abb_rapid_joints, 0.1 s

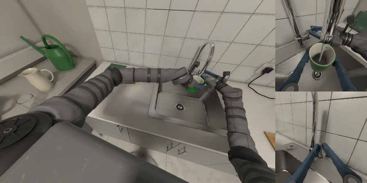R joints 39 20 -13 65 -99 42 -93, 817 -209 125, 81 58 -6, 57 -77 28, 10. L joints 72 12 -81 89 -161 59 31, 662 -160 124, 63 -54 -56, -65 -76 0, 77. Camera 92 29 563, 60 25 -76, 38 -92 0
T_ROB_R: MoveAbsJ [39.0,19.6,-13.1,64.7,-98.9,41.5,-92.8], vmax, fine, tool0;
T_ROB_R: g_MoveTo 10.3;
T_ROB_L: MoveAbsJ [72.1,12.0,-81.2,88.8,-160.7,58.6,30.9], vmax, fine, tool0;
T_ROB_L: g_MoveTo 77.0;

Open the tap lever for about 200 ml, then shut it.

T_ROB_R: MoveAbsJ [38.7,19.7,-13.1,65.2,-99.1,41.4,-92.8], vmax, fine, tool0;
T_ROB_R: g_MoveTo 0.0;
T_ROB_L: MoveAbsJ [72.1,12.1,-81.1,89.0,-160.8,58.7,30.9], vmax, fine, tool0;
T_ROB_L: g_MoveTo 67.3;
